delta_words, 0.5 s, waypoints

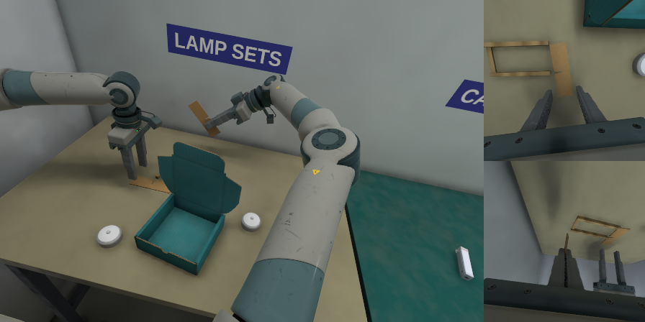R -56 441 719, -76 64 13, -17 0 -98, 2. L -256 529 555, 0 100 0, -18 0 -98, 52. Camera 585, 8 63 77, 99 -13 0

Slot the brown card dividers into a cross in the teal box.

R right 0 close 2 L left 1 down 45
